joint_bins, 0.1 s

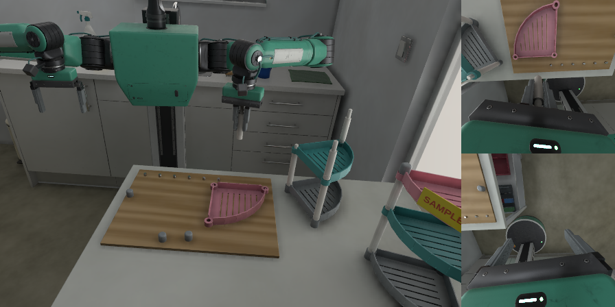R joints 111 59 -92 127 -71 97 -112, 433 -251 235, 0 0 -100, 0 -100 0, 110. L joints 112 57 -98 111 104 -94 33, 527 287 226, 1 -1 -100, -35 -94 0, 17. Torso joints 604. Base. Camera 1355 165 631, -85 10 -52, 9 99 5

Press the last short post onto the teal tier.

128 128 128 128 128 128 128 255 129 134 130 122 127 122 114 0 128 128 128 128
